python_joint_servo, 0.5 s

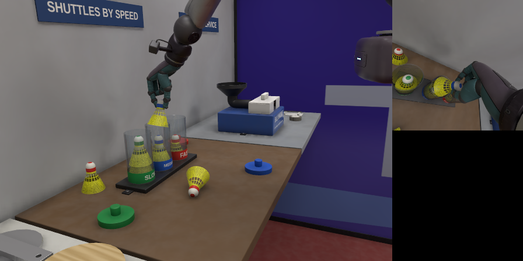R joints -4 54 -9 88 123 -7 -106, 674 -52 1013, -1 -3 -100, 94 -33 0, 11, tips 14 29 124, 15 66 125, 6 44 68, -10 41 61, -21 40 55. Torso joints 869. Base. Camera 229 798 1172, 35 -90 -25, -93 -36 -4
arm.servo_j([-0.065, 0.940, -0.160, 1.530, 2.152, -0.120, -1.850])
arm.gripper.move(0.011)
arm.move_thumb(0.014, 0.029, 0.124)
arm.move_index(0.015, 0.066, 0.125)
arm.move_middle(0.006, 0.044, 0.068)
arm.move_ring(-0.010, 0.041, 0.061)
arm.move_little(-0.021, 0.040, 0.055)
torso.move(0.869)
base.move(0.000, 0.000, 0.000)

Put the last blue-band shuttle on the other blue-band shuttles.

arm.servo_j([-0.258, 1.104, -0.306, 1.420, 2.169, -0.226, -1.775])
arm.gripper.move(0.000)
arm.move_thumb(0.016, 0.034, 0.123)
arm.move_index(0.015, 0.061, 0.124)
arm.move_little(-0.021, 0.039, 0.056)
base.move(0.000, 0.000, 0.001)
